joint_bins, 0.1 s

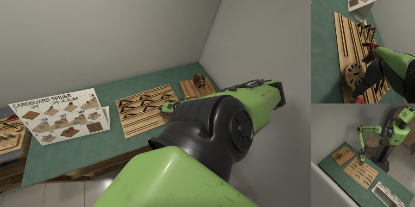R joints -52 60 113 -26 38, 253 -398 75, 2 -25 -97, 96 26 -5, 94, tips 15 -9 124, 23 98 127, 6 103 126, -10 41 66. Torso joints 847. Base. Head -52 58. Camera 92 -55 788, 33 -42 -85, -79 -62 0

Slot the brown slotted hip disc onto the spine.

128 127 127 129 127 250 128 128 128 128 128 128 128 128 128 128 128 128 129 128 128 128 128 128
